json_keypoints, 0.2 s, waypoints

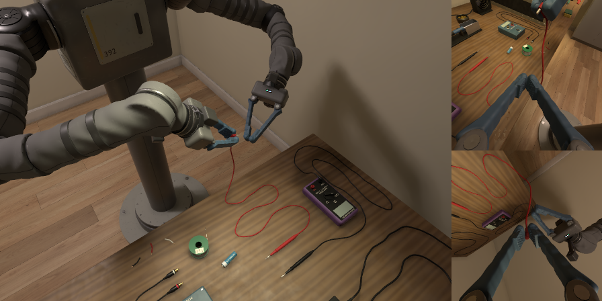R 539 38 274, 2 69 -73, -89 35 30, 7. L 514 135 187, 29 -80 -53, -94 -34 0, 0. Camera 924 -290 798, -51 42 -75, 64 77 -1
{"right": {"points": [535.7, -44.3, 360.6, 550.3, 33.7, 269.6, 526.8, 43.0, 277.6]}, "left": {"points": [478.6, 230.9, 250.7, 504.1, 131.7, 187.4, 522.9, 138.6, 187.4]}}

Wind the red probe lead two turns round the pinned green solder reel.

{"right": {"points": [526.4, -57.6, 396.8, 541.5, 23.5, 309.0, 521.6, 25.4, 309.6]}, "left": {"points": [478.6, 230.9, 250.8, 504.0, 131.7, 187.4, 523.1, 138.7, 187.4]}}
